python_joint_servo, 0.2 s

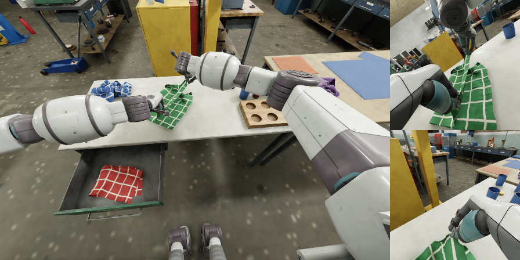R joints 93 21 -85 76 33 -77 129, 930 -30 909, 35 32 -88, 54 -84 -9, 0, tips 22 55 153, 33 66 155, 6 61 155. L joints 88 53 -90 123 19 -68 81, 672 134 909, 22 -2 -98, -97 8 -22, 0, tips 23 -53 153, 29 -68 156, 6 -62 154. Torso joints 491. Base. Camera 179 -7 1444, 55 -5 -84, -9 -100 0
right.servo_j([1.624, 0.370, -1.476, 1.324, 0.574, -1.348, 2.255])
right.gripper.move(0.000)
right.move_thumb(0.022, 0.055, 0.153)
right.move_index(0.033, 0.066, 0.155)
right.move_middle(0.006, 0.061, 0.155)
left.servo_j([1.543, 0.925, -1.576, 2.153, 0.326, -1.182, 1.413])
left.gripper.move(0.000)
left.move_thumb(0.023, -0.053, 0.153)
left.move_index(0.029, -0.068, 0.156)
left.move_middle(0.006, -0.062, 0.154)
torso.move(0.491)
base.move(0.000, 0.000, 0.000)

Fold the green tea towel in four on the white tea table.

right.servo_j([1.592, 0.407, -1.484, 1.347, 0.563, -1.321, 2.256])
right.move_thumb(0.025, 0.085, 0.140)
right.move_index(0.029, 0.048, 0.146)
right.move_middle(0.007, 0.051, 0.149)
left.servo_j([1.515, 0.886, -1.610, 2.137, 0.283, -1.195, 1.453])
left.move_thumb(0.025, -0.082, 0.139)
left.move_index(0.029, -0.041, 0.145)
left.move_middle(0.007, -0.053, 0.150)
